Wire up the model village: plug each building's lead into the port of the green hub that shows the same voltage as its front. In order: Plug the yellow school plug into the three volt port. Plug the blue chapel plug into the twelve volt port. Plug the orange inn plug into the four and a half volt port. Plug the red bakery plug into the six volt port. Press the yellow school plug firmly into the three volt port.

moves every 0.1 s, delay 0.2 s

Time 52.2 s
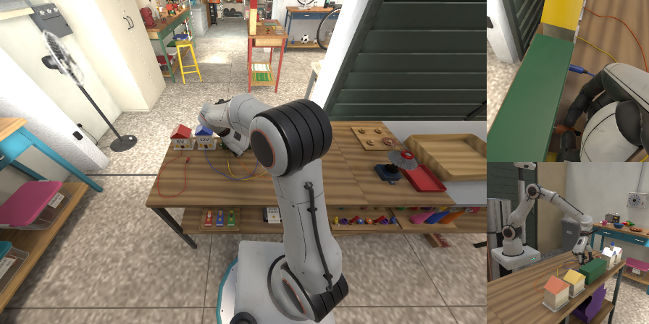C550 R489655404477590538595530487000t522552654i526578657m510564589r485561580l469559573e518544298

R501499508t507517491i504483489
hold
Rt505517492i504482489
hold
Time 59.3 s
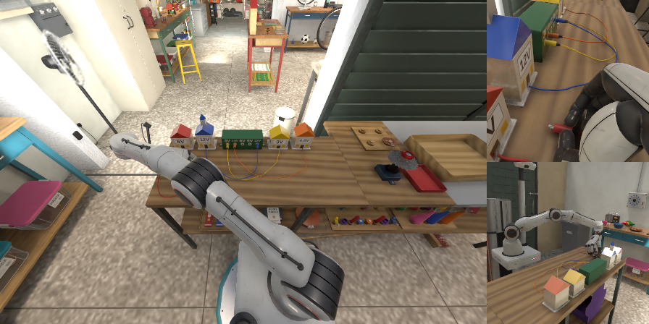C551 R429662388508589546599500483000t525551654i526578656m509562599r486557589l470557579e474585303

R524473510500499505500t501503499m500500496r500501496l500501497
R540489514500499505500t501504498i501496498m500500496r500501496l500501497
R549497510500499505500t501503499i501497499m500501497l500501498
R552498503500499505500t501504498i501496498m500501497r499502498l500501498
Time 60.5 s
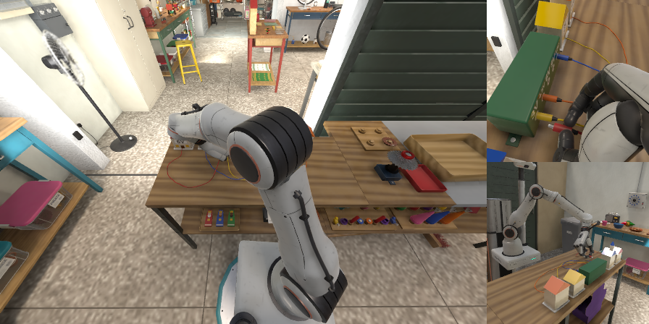C551 R477649394487587547597520490000t525551654i526578656m509564589r486561580l469559572e512543292

R540505499500499505500
R529510499500499504500
R516512500500500503500
R506511499500500502500
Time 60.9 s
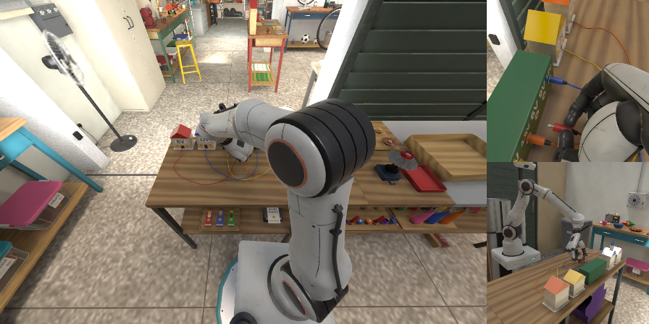C551 R496650394479586547596528492000t525551654i526578657m509564589r486561580l469559572e524537286

R501506499
R501501499t500507497
Rt500504498i501496498m500500499r500501499
Rt500503499m500499500r500501500
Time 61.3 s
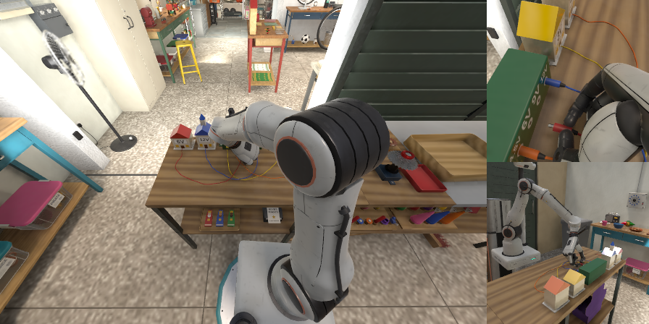C551 R500655394476585547595531493000t525551654i526578657m509564589r486561580l469559572e526537286

R500499500499500500500m500499501r500500501l501500501
R500499504498500500500m500499502l501499501
R500499508496500500500i500497498
R500499512495500500500
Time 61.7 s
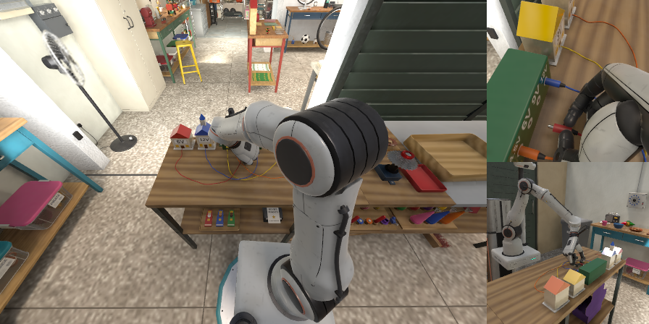C551 R500655394476585546595531493000t525551655i526578657m509563589r486561580l469559573e525537286

R499499514496500500500
R500499510496500500500t501505498i501496498
R500499506496500500500t501506498i501495498m500501499
Rt501505498i501496498r500500499l500501499
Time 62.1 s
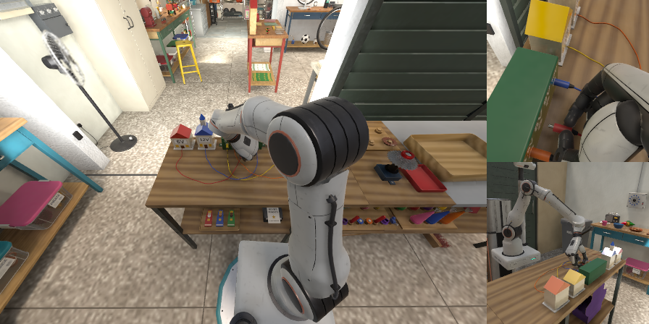C551 R499655399476588541595530491000t525551655i526579656m509563591r486561581l469559573e524540291

Rt500504498
Rl501500500
Ri500496498m500499501r499500501l501499501
hold
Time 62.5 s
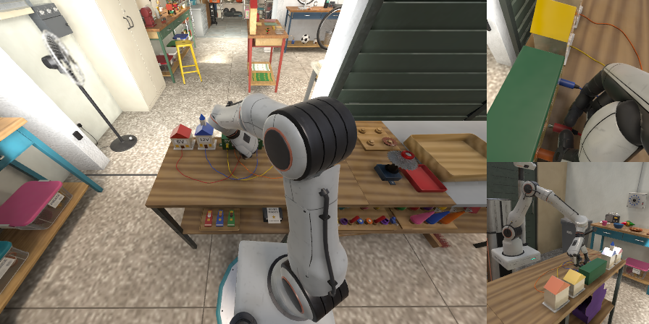C551 R499655400476590537595529489000t525551654i526579657m509564590r486561580l469559573e523541294

R502498500t501507497i501493497
R502498501t501508496i501492496r500500499
R502498502m500501499r500501499l500501499
R501499502r500501498
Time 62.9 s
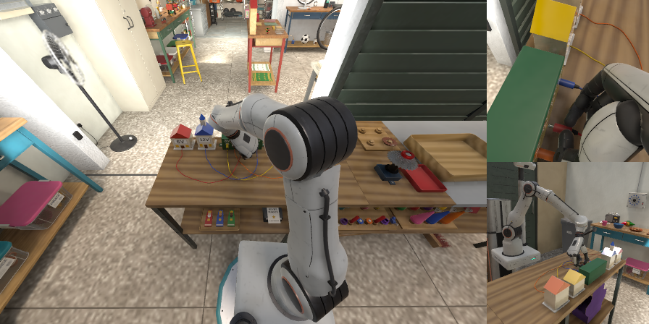C551 R499655401476590538595529489000t525551654i526579657m509563591r485560581l469558574e523541294

R501499503
R502499503t501508497m500500499
R502498504t502509496i502491496
R501499505t502511495i502490495
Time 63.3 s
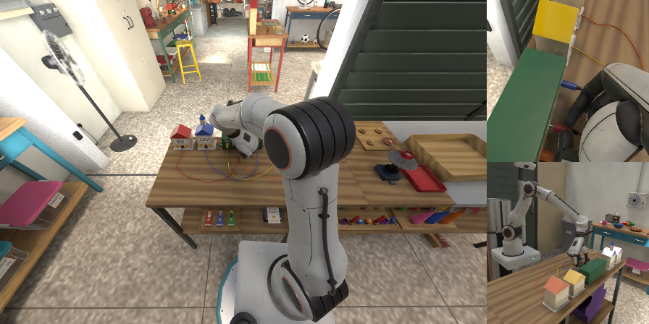C551 R499655402476590537595529489000t525551654i526578656m509564590r485561580l469559573e523541294

Rt503513494i502488494
Rt503515493i502487493
Rt504516493i503485492
Rt504518492i503483491
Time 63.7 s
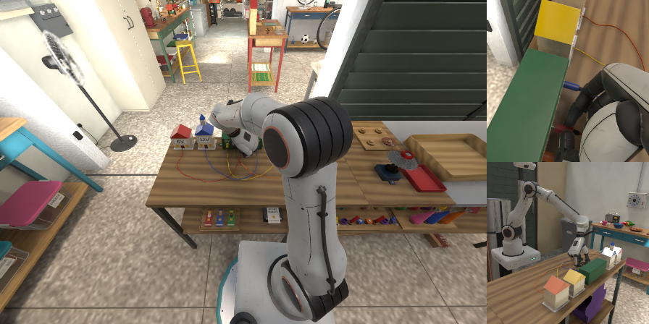C550 R499655403476590537595529489000t523552654i526578656m509564589r486561580l469559572e523542295

hold
R501499505t504517491i502483490
R500498506i496482488
R500499506
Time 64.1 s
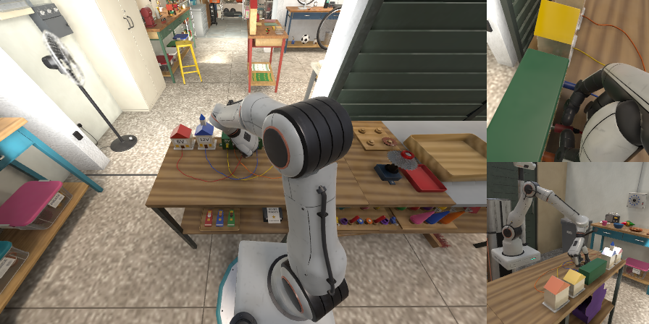C550 R500655403476590538595529489000t523553654i534578658m509564589r486561580l469559572e523542295

R502500505
R502499507
R501498508t507517492
hold
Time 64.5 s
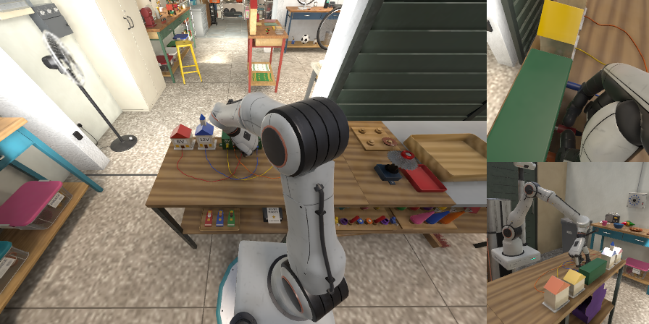C550 R499655404477590537595529489000t522552654i528579658m509564589r486561580l469559572e522542297

hold
hold
hold
R500498501t506516492i501484490
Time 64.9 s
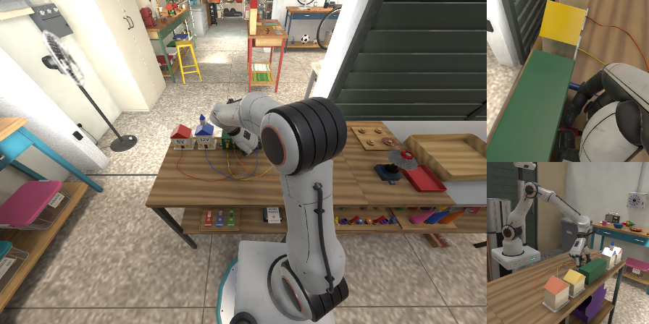C550 R499655406476590537595529489000t524552654i528579658m509564589r486561580l469559572e522543297

R500498498t505514493i500486491
R500498498t505512494i500487492
Rt504511495i500488493
Rt504510495i502490494
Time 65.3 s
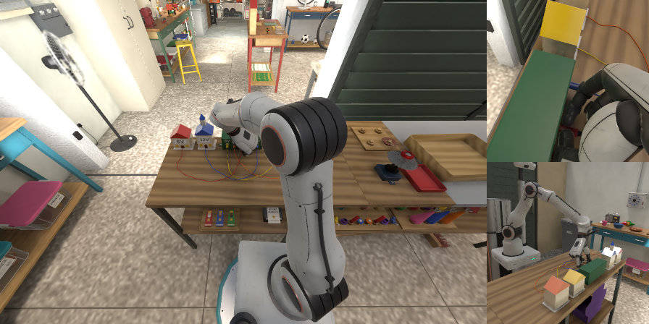C551 R499655405476590538595529489000t525552655i528578658m509564589r486561580l469559572e522543297

hold
Rt504511494i502489493
Rt504517491i503484490m500500501
R501499499t504518491
R501499500t505519490i504482489
R501499501
R501499502
R501499504
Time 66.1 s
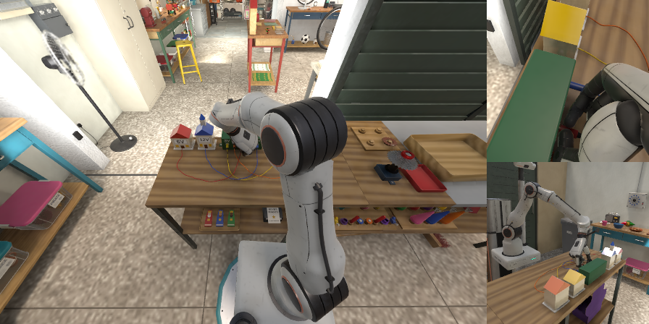C551 R499655405476590537595530490000t525552655i526578657m509564590r486561580l469559572e522543297

R501499505
R501498506
R501498507
R501498508
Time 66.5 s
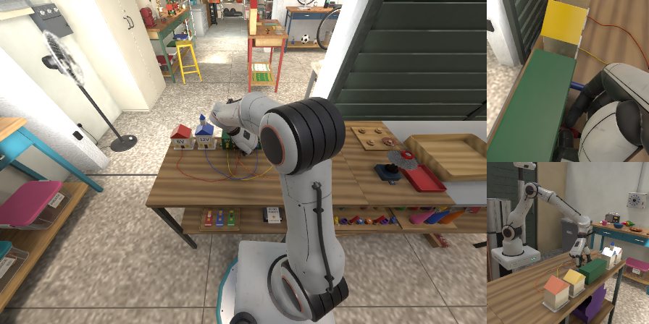C550 R499655406476590537595529489000t526552655i526578657m509564590r486561580l469559572e522543298

hold
hold
R501498501
R501498496
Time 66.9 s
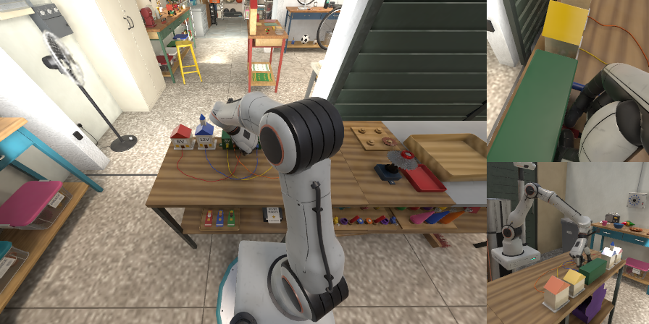C550 R499655407476590537595529489000t525552655i526578657m509564590r486561580l469559572e522543299

R501498496
hold
hold
Rt502510495i502491495
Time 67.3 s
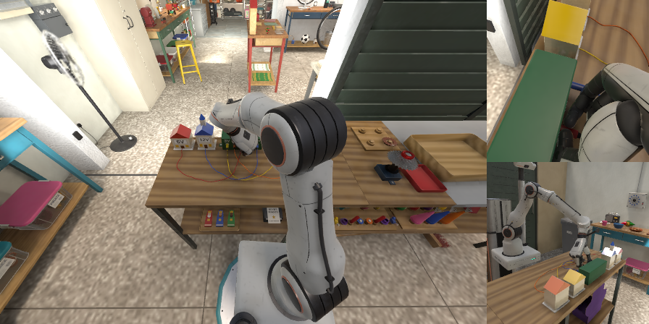C551 R499655406476590538595529490000t526552655i526578657m509564590r486561580l469559572e522543297

Rt499500500i500499500
Rt500499500i500501500
Rt500498500i500502500
R501499499t500497500i499503500
R502498499t500497500i499503500
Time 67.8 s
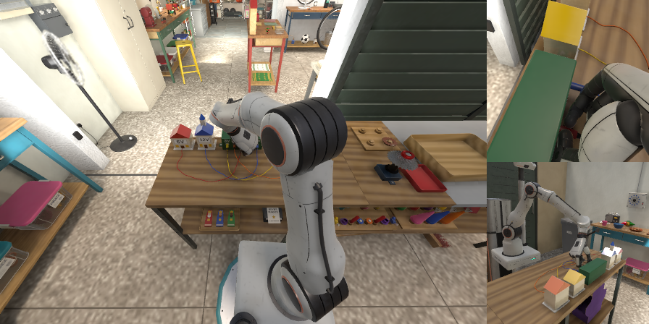C551 R499655406476590538595530490000t526551655i526579658m509564590r486561580l469559572e522543297

R502495498t500492499i499509499m500499506r500497504l501498503
R501490497t499491500i499511499m500498510r501496505l500498504
R500483495t499494499m500498511r500498509l501497508
R500476492500500499500t499498500m500500508r500499506l501499505
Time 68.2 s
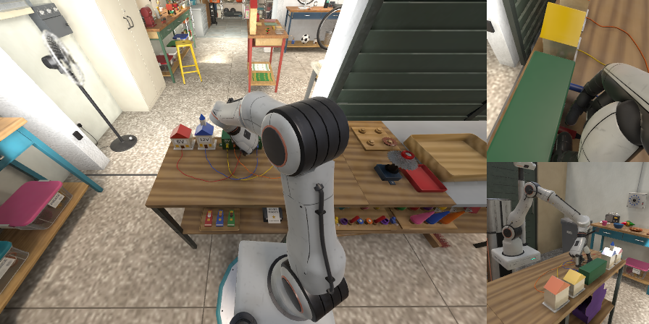C551 R499654405476590538595530490008t526545655i525586657m509563593r486559582l469558574e522542296

R496470483502500496500m499500505
R490469474503500494500m499500503r500500503l501500502
R484472466503500494500m500500502r500500503l500500502
R483478463503500494500r500500503l500500502
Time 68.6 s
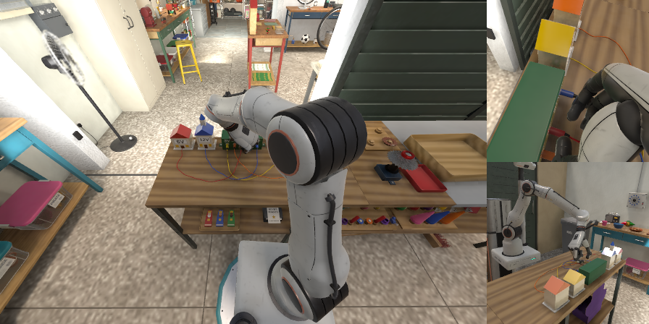C551 R498643400479590539596526490015t525541655i525592657m509562604r486557589l469556580e524539291

R484484465503500493500r500500503l500500502
R487488471503499493500
R490492479503499493500l501499502
R494495487502500494500
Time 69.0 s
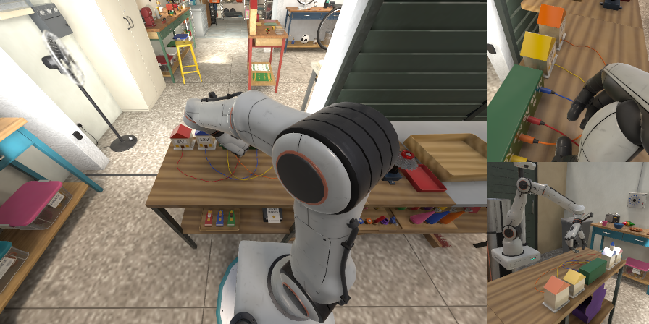C550 R491634386488589544598517492015t525541655i525592657m509562605r486557593l469556583e525536280

R497497494501500496500
R500499498
hold
hold
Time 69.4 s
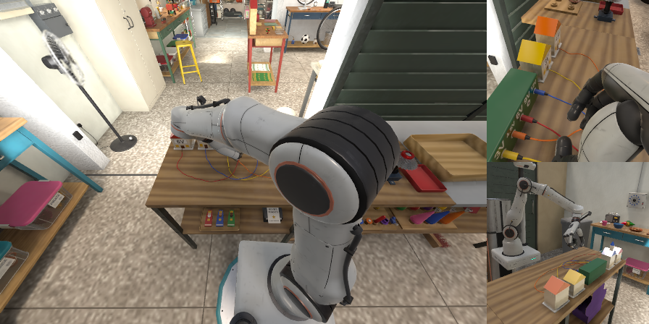C550 R489632381494588547599510493015t525541655i525592657m509562605r486557594l470555584e523535278

hold
hold
R498502505500500497500i500499500
R495505511499500494500t500505498i501495498m500500499r500500499l500500499
R492509517498500492500t500502500i500497500m500500501r500499500l501500500
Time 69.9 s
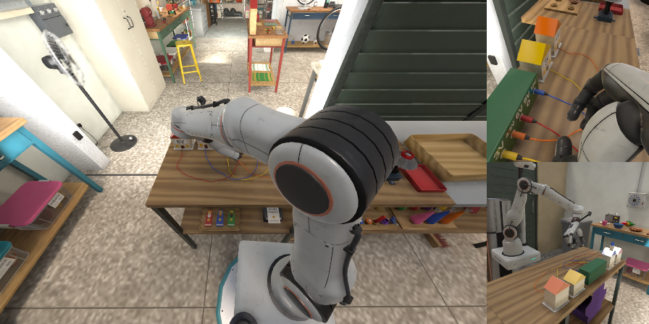C550 R489632381495588546599510493015t525541655i525592657m509562605r486557594l470555584e523535278

R490511521498500492500t500503499i500497499m499500500r500500499
R488514525499500492500t500508497i501492497m500500497r500501496l500501497
R488516528499499492500t500498500i500499500m500500501r500500501l500500501
R489519528499499492500t500503499i501495499m500500499r500500499l500500499
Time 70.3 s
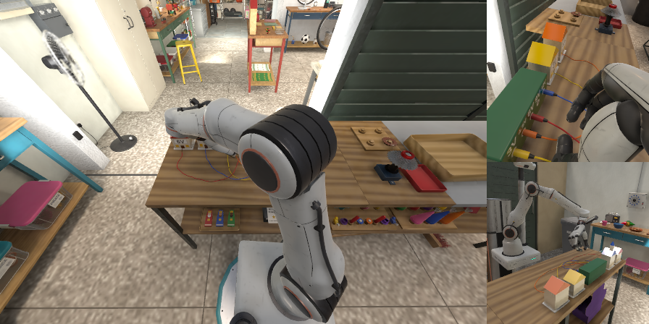C551 R486636389506590543600497493010t525544654i525589656m509562605r486557593l470555584e514541287

R490522525499499493500t499497502i499503502m500500503r500500502l500500502
R493524517500499493500r500500501l500500501
R497523510500499494500
R499520505t500499501
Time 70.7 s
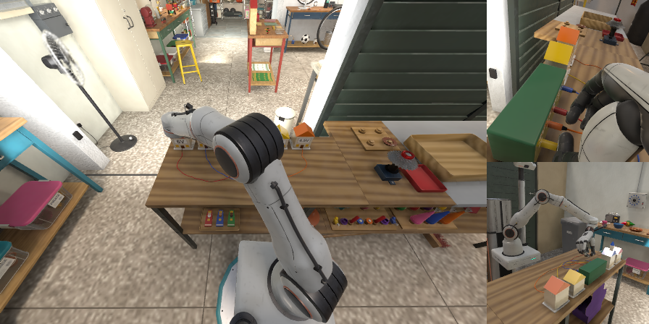C551 R481646401516590540599485494006t524546654i525586656m509561605r486557593l470556584e503552300

R500516503501500499500
R501510501
R501506500
R501502499
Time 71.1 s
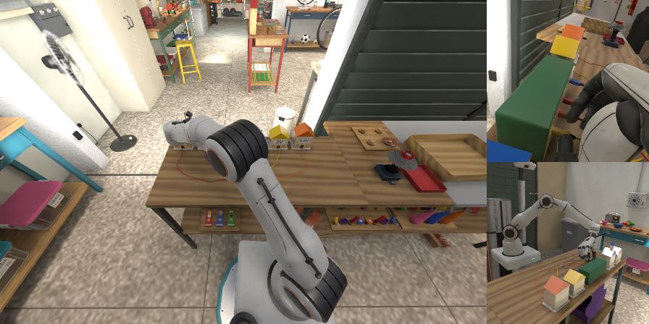C551 R481654403521589540598480494008t524545655i525588656m509561606r486557594l470555585e498559306

hold
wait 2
Rt500506500i500495500
hold
hold
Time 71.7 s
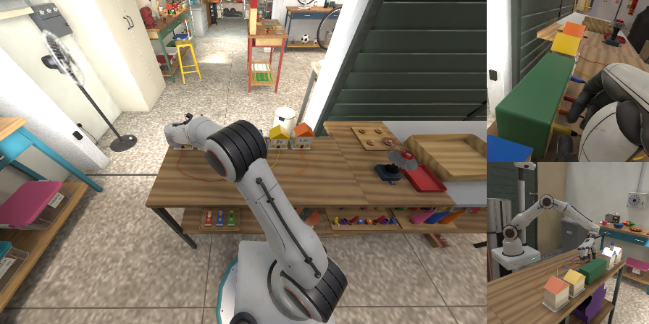C551 R481656403521589541598480494008t524545655i525588656m509561606r486557594l470555585e497560306

R500499499t500503500i500495500
Rt500498500i500495500
Ri500495500
Rt500497500i501495500
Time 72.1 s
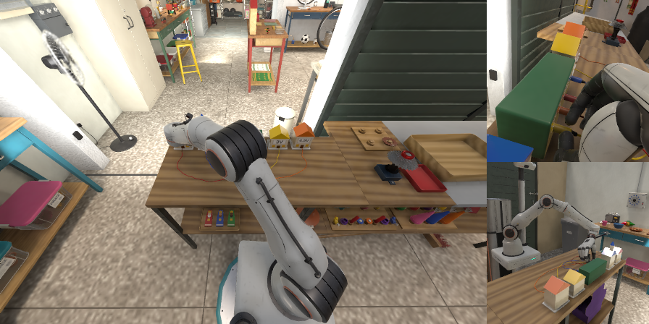C551 R481656403521589541598480494001t524550655i525583657m509561606r486557594l470555585e497560306

Ri500498500
Rt501508497i501494496m500501498r500500498l501500498
Rt502515494i502489493m500500495r500500496l501500496
Rt502516493i503487492r500500496
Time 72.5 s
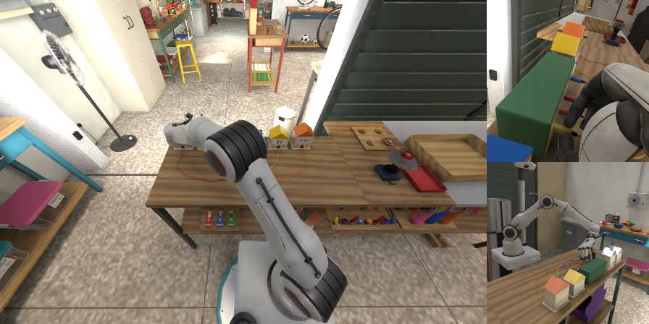C551 R481656403521589541598480494001t524548655i526578657m509561606r486557594l470555585e497560306

Rm500500495r500500496l501501496
Rt501514494i502487493m500500495r500500496l501501496
Rt501512495i501488494r500500496
R501498500t501511495i501490494m500500496r500501496l500501497
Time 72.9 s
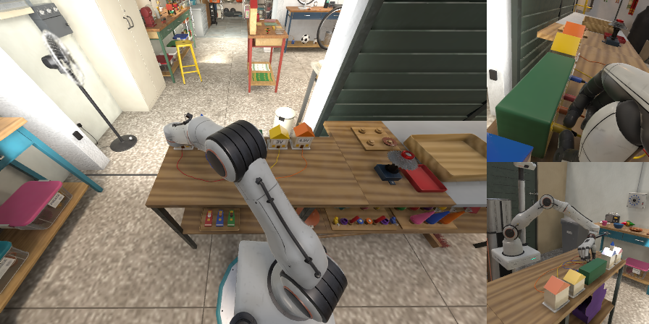C551 R481656403521589541598480494000t525551654i527578656m509562600r486557589l470556580e497560306

R502499501t502509496i502491495m500500496r500501496l500501497
R502499503t501508496i501492495m500500496r499501496l500501497
R501499504t502510496i502491495m500500496r499501496l500501497
R501498504t502511495i502489493m500501497
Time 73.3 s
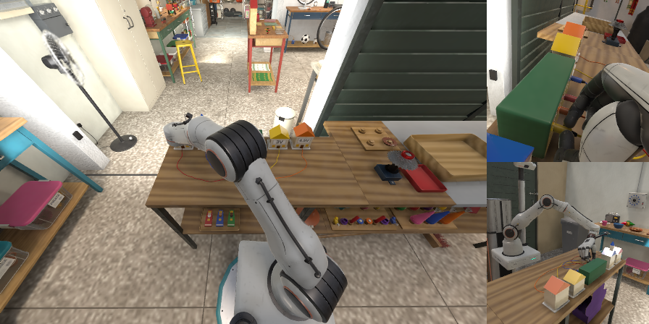C551 R481655404521589541598480494000t524551655i526578657m509562595r487558584l470557576e497560306

R501498505t503513494i503487492m500501497r500502498l500501498
R501498506t504515493i503485491m500502498l500501499
R501499506t505516493i504484490r500502499
R502499506t506517492i504483489r499502499
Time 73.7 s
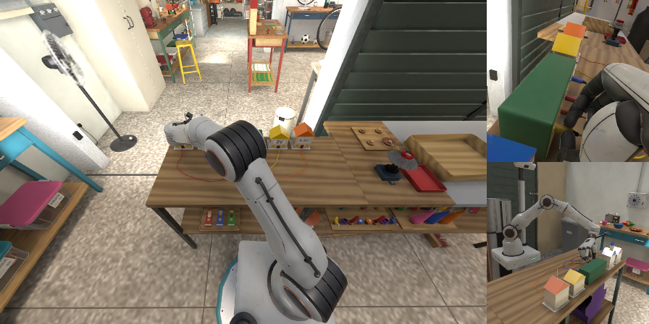C550 R480655405521589540598480494000t522551654i526578657m509563590r486558580l469559573e497561307

hold
hold
R502499501
R502499496
R502499496
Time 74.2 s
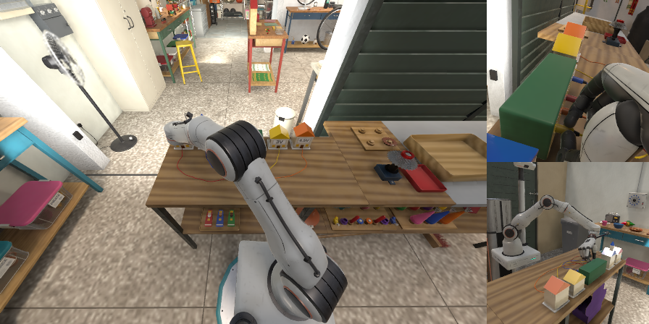C550 R481655405521589541598480494000t522552654i526578657m509564589r485561579l469559572e497561307

hold
hold
Rt502509496i502491495
Rt499500500i500499500
R502498499t500499500i500501500
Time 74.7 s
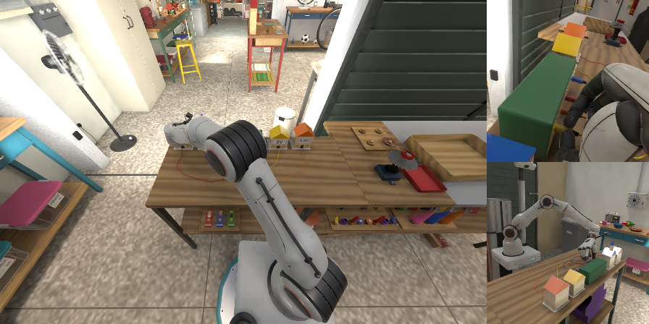C551 R481655404520589541598480494000t523551654i526577657m509564589r485561579l469559572e497560306

Rt500498500i500502500
Rt501498500i500503500
R501498499t500497500i499503500
R501494498t501491500i499510499m500498506r500498505l501498504
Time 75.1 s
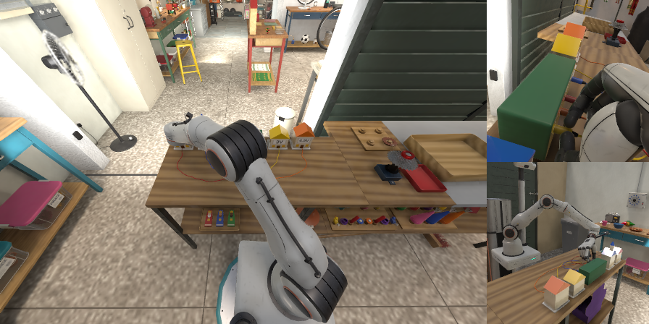C551 R481655404521589541598480494000t523550654i526578657m509564589r485561579l469559572e497560306

R501490497t501491501i499512500m500499508l500498504
R501483495500500501500t501495500i499509500m499499508r501496506l501497508
R502477492500500502500m499500509r500499507l500499505
R505471485501500505500m500499508r500499506l501500505
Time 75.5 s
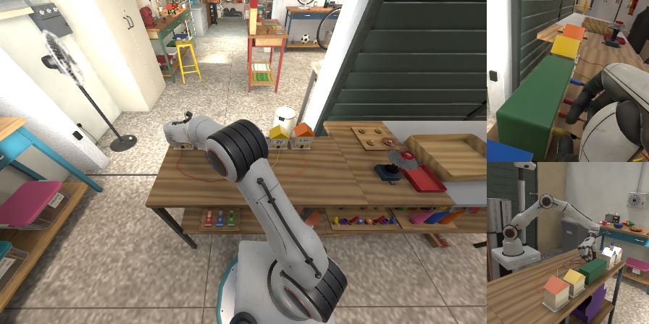C551 R481653403521589541598480494012t524542655i525588656m509562594r486559583l469558575e498559306

R510469477502500508500t500501500m500500503r500500506l501500502
R515470469502500509500m500500503r500500503l501500502
R517476464502501509500r500500503l500500502
R515482467502501509500l500500502
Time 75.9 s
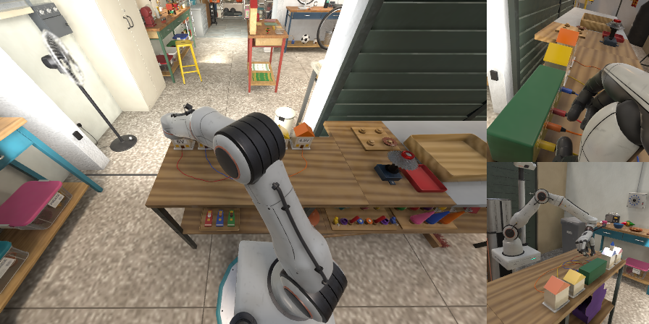C551 R483642398514589542599488494015t524541654i525592657m509562603r486557591l469556582e505549297

R513486473501501509500
R510490480501501509500l501499501
R507493487501501509500
R504496494
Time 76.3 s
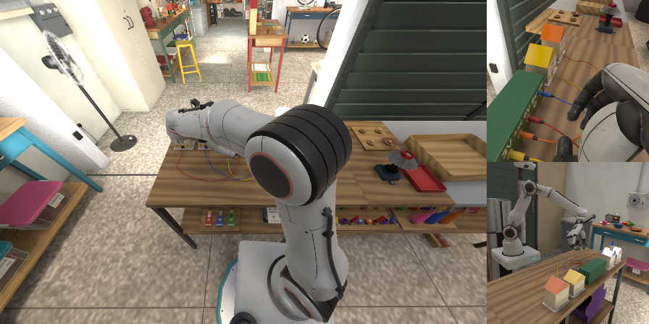C550 R488634384501589546600502493014t524541655i525592657m509562605r486557594l469556584e518538283

hold
hold
hold
hold
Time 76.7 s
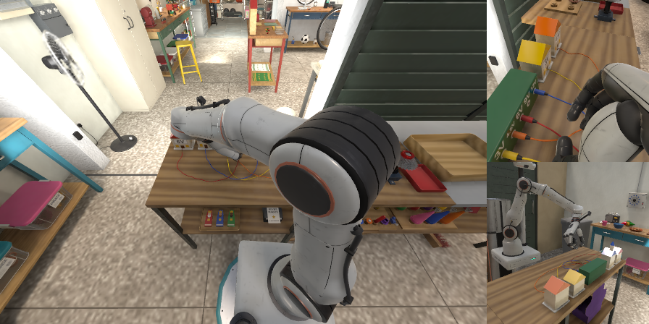C550 R489632381494588547599510493014t524541655i525592657m509562605r486557594l470555584e523535278

hold
hold
hold
hold
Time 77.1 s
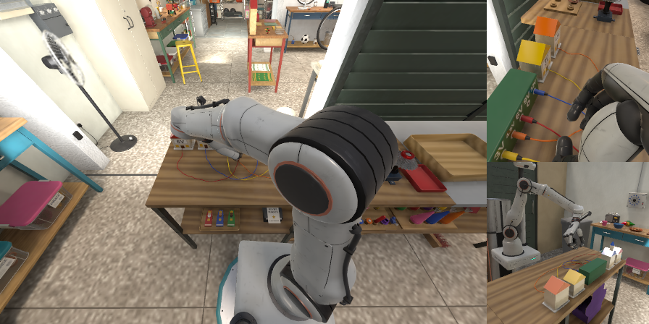C550 R489632381495588547599510493014t524541655i525592657m509562605r486557594l470555584e523535278

hold
hold
hold
hold
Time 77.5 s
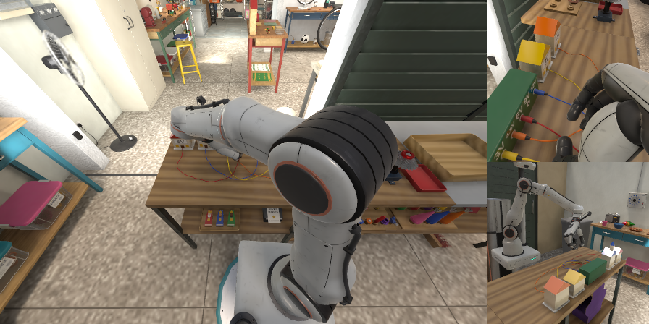C550 R489632381495588547599510493014t524541655i525592657m509562605r486557594l470555584e523535278

done
